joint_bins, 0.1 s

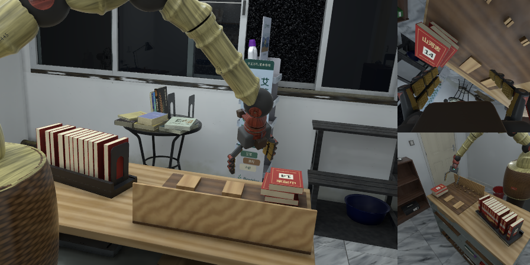R joints 58 49 20 68 51 37 44, 563 -592 165, 54 3 -84, -53 79 -31, 128. Torso joints 404. Base. Camera -595 -602 588, 95 15 -27, 17 -98 5

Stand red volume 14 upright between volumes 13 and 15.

134 137 126 119 141 134 136 246 128 128 128 128
